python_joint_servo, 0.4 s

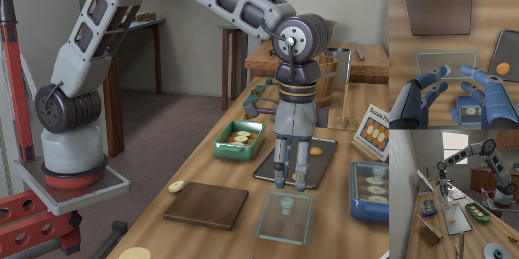R joints 73 32 84 0 64 -107, 502 -587 71, 0 0 -100, 83 56 0, 25, tips 18 -20 146, 18 21 146, -18 21 146, -18 -21 147. Torso joints 226. Base. Camera -67 -1044 422, 57 75 -34, 79 -61 -1
arm.servo_j([1.272, 0.553, 1.459, 0.003, 1.126, -1.870])
arm.gripper.move(0.025)
arm.move_thumb(0.018, -0.020, 0.146)
arm.move_index(0.018, 0.021, 0.146)
arm.move_middle(-0.018, 0.021, 0.146)
arm.move_ring(-0.018, -0.021, 0.147)
torso.move(0.226)
base.move(0.000, 0.000, 0.000)

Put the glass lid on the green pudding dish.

arm.servo_j([1.294, 0.593, 1.408, 0.000, 1.131, -1.890])
